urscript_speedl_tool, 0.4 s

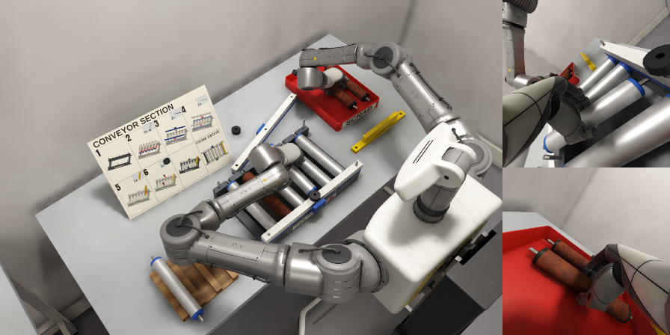R 293 1273 1286, 25 95 19, 75 -31 58, 33, tips 14 24 134, 24 73 135, 6 73 135, -11 73 131. L 96 1225 864, -1 98 20, -76 12 -64, 33, tips 14 -23 134, 26 -72 135, 7 -72 136, -11 -73 131. Base. Camera 1303, -2 82 58, 100 3 0

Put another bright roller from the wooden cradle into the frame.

speedl(in_tool([0.000, 0.000, 0.000, 0.00, 0.00, 0.00]), a=5) # right
rq_move(209) # right
set_thumb([-0.003, 0.000, 0.000]) # right
set_index([0.000, 0.000, 0.000]) # right
set_middle([0.000, 0.000, 0.000]) # right
set_ring([0.000, 0.000, 0.000]) # right
speedl(in_tool([0.004, -0.018, 0.002, 0.00, 0.00, 0.00]), a=5) # left
rq_move(211) # left
set_thumb([0.000, 0.000, 0.000]) # left
set_index([0.000, 0.000, 0.000]) # left
set_middle([0.000, 0.000, 0.000]) # left
set_ring([0.000, 0.000, 0.000]) # left
set_base([0.000, 0.000, 0.000])
